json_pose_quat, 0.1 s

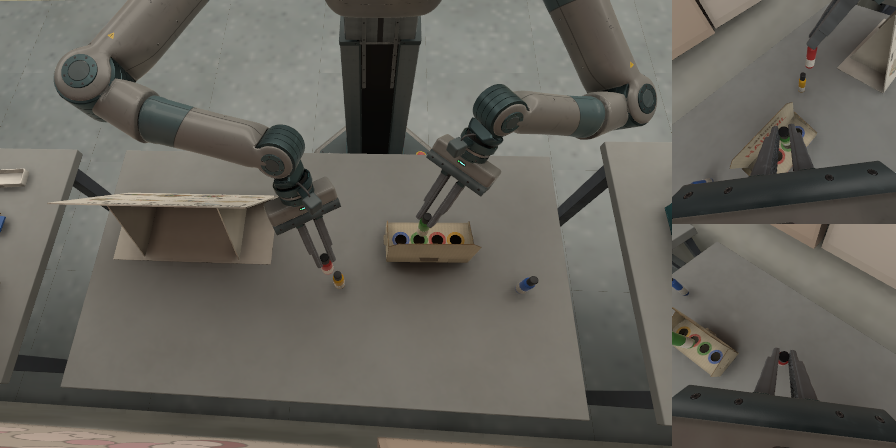R 632 -109 1048, 43 23 -87, 47 -88 -1, 18. L 532 105 1037, 44 -38 -81, -64 -77 0, 18. Base. Camera 879 -19 1858, -37 -8 -93, -5 100 -6
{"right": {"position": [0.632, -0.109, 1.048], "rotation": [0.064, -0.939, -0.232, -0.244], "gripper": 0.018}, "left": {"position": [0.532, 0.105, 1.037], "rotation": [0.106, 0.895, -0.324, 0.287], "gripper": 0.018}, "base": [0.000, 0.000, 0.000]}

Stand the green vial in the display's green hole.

{"right": {"gripper": 0.012}, "left": {"position": [0.533, 0.105, 1.022], "gripper": 0.012}}
